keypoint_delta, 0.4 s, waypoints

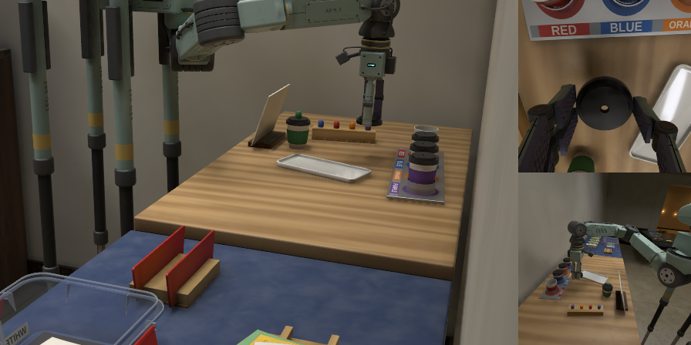R 260 339 1521, -1 100 0, -29 0 -96, 58. Base. Camera 445, 1 30 95, 100 -3 0

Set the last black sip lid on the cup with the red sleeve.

R597486515501501495503501503 B500500500
